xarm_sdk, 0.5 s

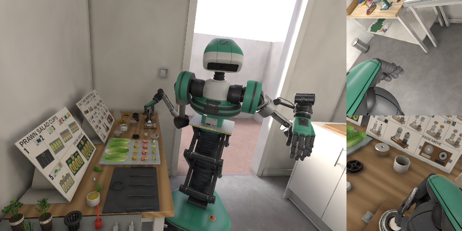R -58 -512 884, 30 23 -93, 61 -79 0, 0, tips 15 37 124, 16 53 126, 7 44 66, -10 41 59, -21 41 53. L 370 386 1064, 0 0 -100, -100 0 0, 96, tips 15 12 123, 21 -106 124, 4 -106 125, -13 -107 122, -28 -104 102. Base. Camera 1182 157 1397, -88 -33 -33, -38 92 10
right.set_servo_cartesian([-57.8, -511.8, 883.8, 179.7, -21.9, 37.8])
right.set_gripper_position(0)
right.move_thumb(15.1, 36.9, 124.3)
right.move_index(16.4, 52.7, 125.8)
right.move_middle(6.6, 43.9, 65.5)
right.move_ring(-9.5, 41.4, 58.6)
right.move_little(-21.1, 40.7, 52.9)
left.set_servo_cartesian([370.4, 385.6, 1064.1, 180.0, 0.0, -90.0])
left.set_gripper_position(850)
left.move_thumb(15.1, 12.0, 123.1)
left.move_index(21.1, -105.7, 124.2)
left.move_middle(4.0, -106.2, 125.3)
left.move_ring(-12.5, -106.9, 121.5)
left.move_little(-28.1, -104.4, 102.2)
base.move(0.0, 0.0, 0.0)

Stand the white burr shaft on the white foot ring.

right.set_servo_cartesian([-55.0, -512.0, 881.0, 178.7, -21.8, 38.2])
right.set_gripper_position(4)
right.move_thumb(16.0, 43.4, 122.5)
right.move_index(17.2, 45.8, 122.9)
right.move_middle(6.6, 43.9, 65.4)
right.move_ring(-9.8, 40.9, 59.1)
right.move_little(-20.7, 40.7, 52.9)
left.set_servo_cartesian([370.7, 385.7, 1064.0, 180.0, 0.0, -90.0])
base.move(0.1, 0.1, 0.0)
